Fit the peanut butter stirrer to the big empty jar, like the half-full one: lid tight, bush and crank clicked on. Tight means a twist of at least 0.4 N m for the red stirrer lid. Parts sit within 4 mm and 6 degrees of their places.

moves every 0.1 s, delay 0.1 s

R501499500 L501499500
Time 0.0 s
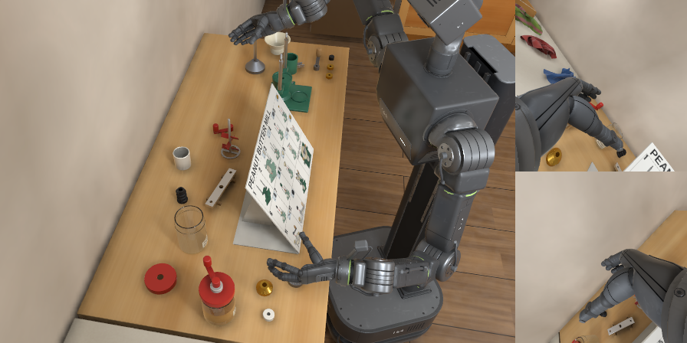C549 R493681525431532435444534576081t513490603i518589604m503590605r489590602l476588586e573658599 L521731391433503574573491567081t513510603i518411604m503411605r489410602l476412586e620770410

R501498500 L501498500
R501494500e500494500 L501494500e500494500
R502488500e500488500 L501488500e500488500
R502480500e499480500 L501481500e500480501
R502474500e500475500 L501474500e500475500
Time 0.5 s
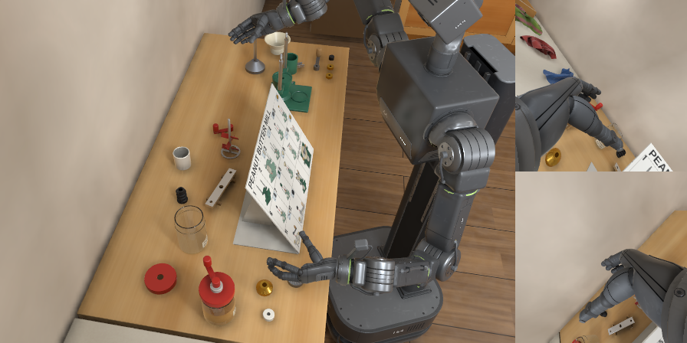C549 R493681525431532435444534576081t513490603i518589604m503590605r489590602l476588586e573657599 L521730391433503574573491567081t513510603i518411604m503411605r489410602l476412586e620768410

R501467500e501471499 L501468500e498472498
R501465500e501470499 L501465500e498471497
R501467500e501470499 L501467500e498471498
R502470500e500471500 L502470500e499471499
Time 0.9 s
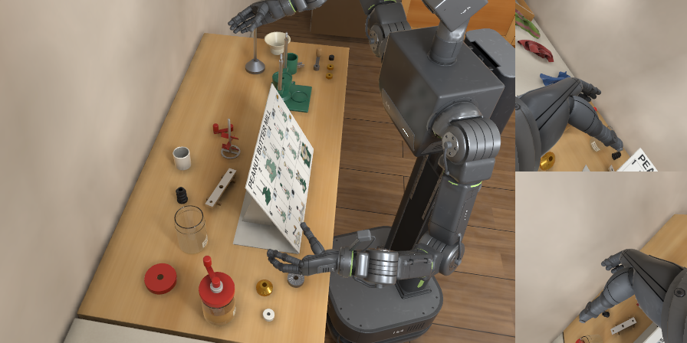C549 R493671525431532435444534576081t513490603i518589604m503590605r489590602l476588586e573648599 L521720391433503574573491567081t513510603i518411604m503411605r489410602l476412586e620760409

R502471500e500471500 L502471500e500472500
R502471500e500471500 L502471500e500472500
R501472500e500472500 L501472500e500472500
R501471500e500472500 L501472500e499472500
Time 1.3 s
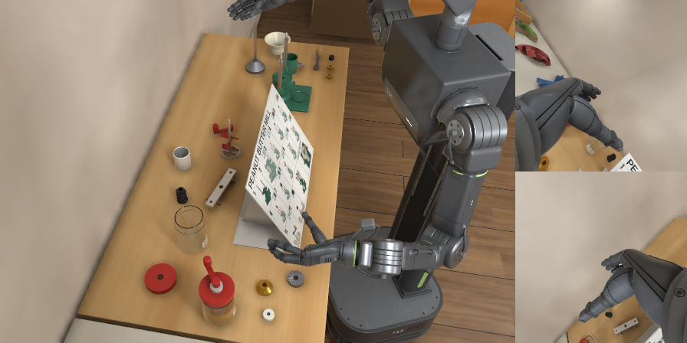C549 R493661525431532435444534576081t513490603i518589604m503590605r489590602l476588586e573639599 L521710391433503574573491567081t513510603i518411604m503411605r489410602l476412586e619751409

R501473500e499473500 L501473500e500473501
R501472500e500472500 L501472500e500472500
R502472500e500472500 L501472500e500472500
R502471500e500472500 L501471500e500472500
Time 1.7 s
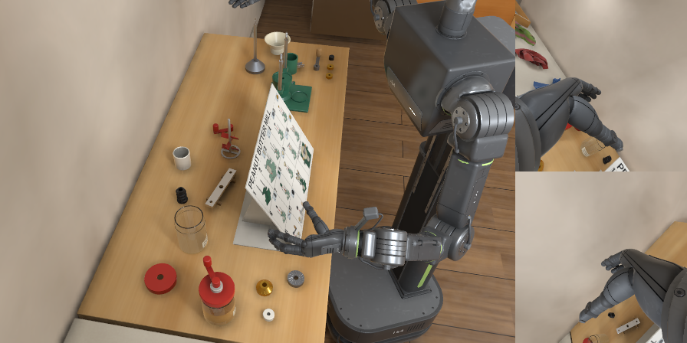C549 R493652525431532435444534576081t513490603i518589604m503590605r489590602l476588586e573630599 L521701391433503574573491567081t513510603i518411604m503411605r489410602l476412586e619742409

R502472500e499472500 L501472500e500472501
R501471500e500471500 L501471500e500471500
R501471500e499471500 L501472500e500471501
R501470500e500470500 L501470500e500471500
